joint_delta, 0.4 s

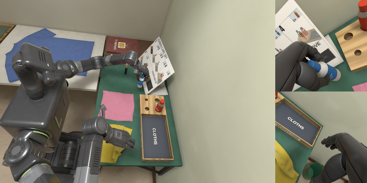R joints 112 47 -83 134 -105 94 -94, 384 -133 255, 0 0 -100, 100 0 0, 96, tips 15 -12 123, 21 106 124, 4 106 125, -13 107 122, -28 104 102. L joints 50 51 -21 103 46 -93 29, 533 371 173, 0 0 -100, -99 -14 0, 29, tips 16 -22 124, 22 -66 126, 4 -67 126, -12 -60 122, -28 -62 109. Torso joints 262. Base. Camera 348 -402 1002, 14 61 -78, 99 -3 15

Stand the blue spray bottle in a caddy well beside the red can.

R500501500501500500500500 L629355406321427534448486t502480495i499512497m500507498r500500500l500500500 B500500500
